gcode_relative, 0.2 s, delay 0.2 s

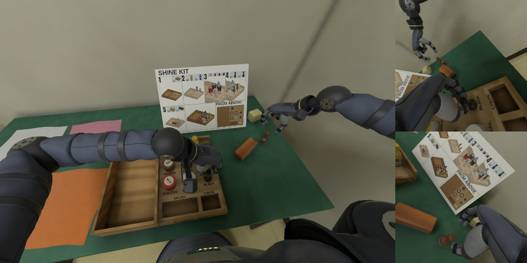R 460 -403 112, 0 0 -100, 94 34 1, 42, tips 15 18 124, 23 75 125, 6 76 125, -10 40 66, -21 39 60. L 329 -98 87, 0 -1 -100, -14 99 -1, 11, tips 15 -32 125, 23 -59 125, 6 -57 125, -10 -42 58, -21 -41 53. Base. Head -12 49. Camera 127 -17 541, 65 -14 -75, -21 -98 0

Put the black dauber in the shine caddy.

T1 G91 G1 X0.0 Y0.0 Z0.0 A0.0 B0.0 C0.0 S42.6
T2 G91 G1 X0.0 Y0.0 Z0.0 A0.0 B0.0 C0.0 S0.0
